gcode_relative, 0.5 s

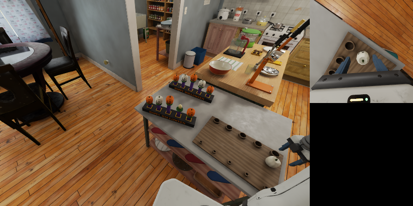R 534 -307 106, 0 1 -100, -91 -41 -1, 68. Base. Camera -4 188 745, 63 33 -71, 46 -89 0

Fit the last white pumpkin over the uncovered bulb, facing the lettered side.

G91 G1 X-0.7 Y-4.9 Z-15.6
